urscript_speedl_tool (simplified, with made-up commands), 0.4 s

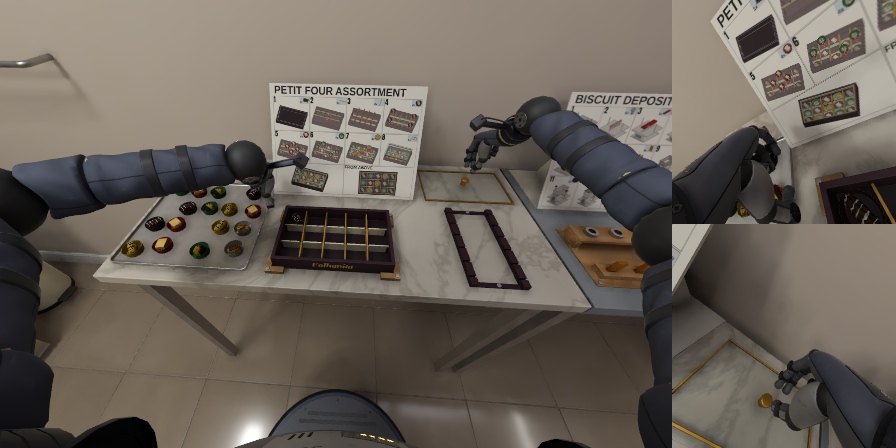R 404 407 596, 0 100 1, 7 -1 100, 14, tips 15 32 124, 24 62 125, 7 61 125, -10 40 66, -21 39 59. L -177 430 492, -2 100 7, 22 8 -97, 29, tips 16 -17 107, 16 -78 107, 6 -43 74, -10 -40 66, -22 -40 59. Base. Head 2 48. Camera 483, 0 74 67, 100 0 0

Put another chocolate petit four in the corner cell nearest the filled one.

right: speedl(in_tool([0.000, 0.000, 0.000, 0.00, 0.00, 0.00]), a=5)
right: rq_move(218)
right: set_thumb([0.000, 0.000, 0.000])
right: set_index([0.000, 0.000, 0.000])
right: set_middle([0.000, 0.000, 0.000])
right: set_ring([0.000, 0.000, 0.000])
right: set_little([0.000, 0.000, 0.000])
left: speedl(in_tool([-0.064, -0.075, 0.009, -0.09, 0.05, 0.72]), a=5)
left: rq_move(180)
left: set_thumb([0.000, 0.000, 0.000])
left: set_index([0.000, 0.000, 0.000])
left: set_middle([0.000, 0.000, 0.000])
left: set_ring([0.000, 0.000, 0.000])
left: set_little([0.000, 0.000, 0.000])
set_base([0.000, 0.000, 0.000])
set_head([0.00, 0.00])
